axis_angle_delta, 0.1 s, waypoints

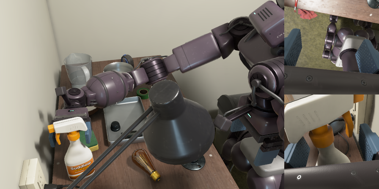R 920 71 157, 7 100 0, 100 -7 0, 86. L 502 265 248, 0 0 -100, 0 -100 0, 94. Camera 827 612 681, -17 -79 -59, -98 21 0

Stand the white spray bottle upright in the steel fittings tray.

right position: -0.5 -1.3 0.0; rotation: 0.35 0.79 -0.51 0.2
left position: 0.0 0.0 0.0
